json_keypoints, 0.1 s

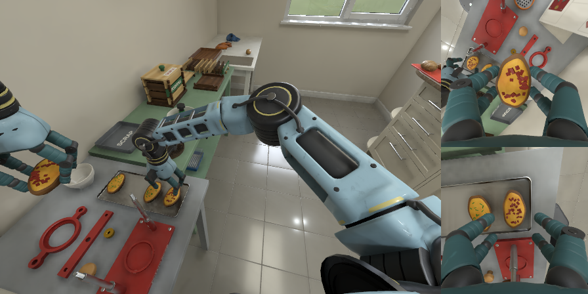R 509 11 101, 0 0 -100, -65 -76 0, 57, tips 19 -37 131, 19 37 131, -19 37 131, -19 -37 131. L 437 199 342, 0 10 -99, 1 99 10, 41, tips 19 28 131, 19 -29 131, -19 -33 131, -19 30 131. Base. Head -22 44. Camera 130 -29 607, 67 -27 -70, -37 -93 0
{"right": {"points": [508.7, 10.8, 220.7, 534.1, 40.4, 100.8, 484.1, -18.6, 100.6], "thumb": [18.6, -36.7, 130.8], "index": [18.6, 36.8, 131.1], "middle": [-18.6, 36.8, 131.1], "ring": [-18.6, -36.8, 131.1]}, "left": {"points": [436.4, 186.6, 461.6, 437.1, 229.3, 345.4, 436.8, 168.9, 339.1], "thumb": [18.6, 28.3, 130.9], "index": [18.6, -28.6, 131.2], "middle": [-18.6, -32.8, 131.1], "ring": [-18.6, 29.6, 131.1]}, "base": [0.0, 0.0, 0.000], "head": [-0.383, 0.768]}

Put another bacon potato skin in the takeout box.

{"right": {"points": [508.5, 11.0, 195.0, 534.1, 40.9, 75.2, 483.8, -18.5, 74.9], "thumb": [18.6, -36.9, 130.8], "index": [18.6, 37.2, 131.1], "middle": [-18.6, 37.2, 131.1], "ring": [-18.6, -37.1, 131.1]}, "left": {"points": [436.5, 186.6, 461.8, 437.2, 222.0, 344.8, 436.9, 176.1, 340.1], "thumb": [18.6, 25.4, 130.7], "index": [18.6, -21.6, 129.6], "middle": [-18.6, -26.9, 130.3], "ring": [-18.6, 22.9, 129.8]}, "base": [-0.1, -0.1, 0.000]}
